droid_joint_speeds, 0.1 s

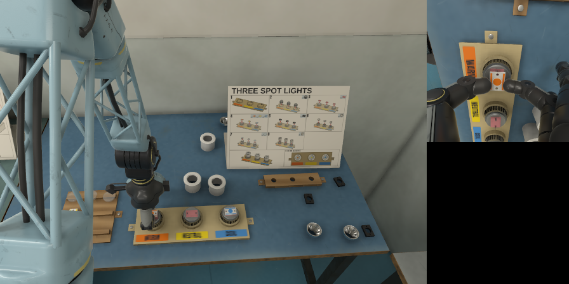R joints 9 32 0 139 0 9 -7, 473 -63 58, 0 0 -100, 100 -2 0, 17, tips 0 -22 158, 30 102 173, 0 18 160, -30 101 173. Torso joints 541. Base. Camera -16 -194 873, 69 -7 -72, -8 -100 2

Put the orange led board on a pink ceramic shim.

[0.02, 0.02, 0.01, 0.02, -0.04, -0.04, -0.06, 0.98, 0.000, 0.000, 0.000, 0.000, 0.000, 0.000, 0.000, 0.000, 0.000, 0.000, 0.000, 0.000, 0.000, 0.000, 0.000, 0.00]
